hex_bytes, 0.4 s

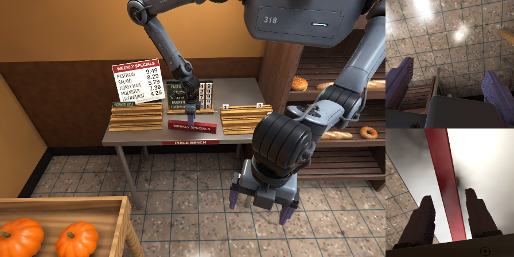R -18 785 924, 0 100 0, 17 0 99, 42. L 131 466 254, 0 100 0, -94 0 34, 94. Base. Camera 857, -1 68 74, 100 2 0

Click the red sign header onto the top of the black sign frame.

7FC7F882880A8047FE8DE800800800800800800000800800800
